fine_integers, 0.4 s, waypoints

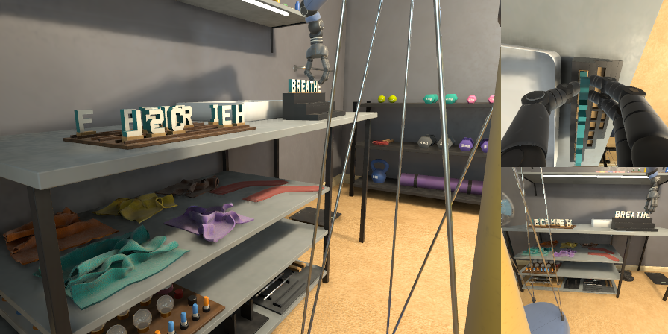R 767 -904 975, -6 -1 -100, -98 -18 6, 11, tips 0 -18 176, 15 16 178, -15 16 178. Base. Camera -118 645 906, 64 -74 -21, -76 -65 -2
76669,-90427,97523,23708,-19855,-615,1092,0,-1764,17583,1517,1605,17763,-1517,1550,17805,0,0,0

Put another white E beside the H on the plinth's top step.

76653,-90406,97526,23706,-19864,-600,964,0,-1782,17587,1517,1659,17765,-1517,1602,17806,-1,-3,-2
